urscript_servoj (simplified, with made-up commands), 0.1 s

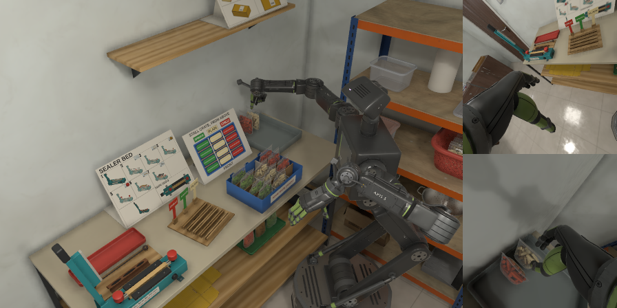R joints 90 77 -91 70 49 -90 111, 430 -705 173, 20 -12 -97, -41 -91 3, 34, tips 15 23 124, 23 71 125, 6 71 126, -10 40 66, -21 39 59. L joints 51 113 -16 131 106 -75 33, 308 358 345, 0 0 -100, -100 0 0, 96, tips 15 12 123, 21 -106 124, 4 -106 125, -13 -107 122, -28 -104 102. Torso joints 401. Base. Camera 554 1342 1361, 1 -80 -60, -100 2 -4
right: servoj([1.5751, 1.3400, -1.5853, 1.2166, 0.8636, -1.5709, 1.9454])
right: rq_move(166)
right: set_thumb([0.015, 0.023, 0.124])
right: set_index([0.023, 0.071, 0.125])
right: set_middle([0.006, 0.071, 0.126])
right: set_ring([-0.010, 0.040, 0.066])
right: set_little([-0.021, 0.039, 0.059])
left: servoj([0.8844, 1.9671, -0.2834, 2.2934, 1.8505, -1.3010, 0.5816])
left: rq_move(0)
left: set_thumb([0.015, 0.012, 0.123])
left: set_index([0.021, -0.106, 0.124])
left: set_middle([0.004, -0.106, 0.125])
left: set_ring([-0.013, -0.107, 0.122])
left: set_little([-0.028, -0.104, 0.102])
set_torso([0.401])
set_base([0.000, 0.000, 0.0000])

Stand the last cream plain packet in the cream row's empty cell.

right: servoj([1.5721, 1.2896, -1.5955, 1.0742, 0.8529, -1.5428, 1.9407])
right: set_thumb([0.015, 0.022, 0.125])
right: set_middle([0.007, 0.072, 0.125])
right: set_little([-0.021, 0.040, 0.059])
left: servoj([0.8800, 1.9690, -0.2780, 2.2906, 1.8541, -1.3015, 0.5796])
set_torso([0.400])
set_base([0.000, 0.000, 0.0002])
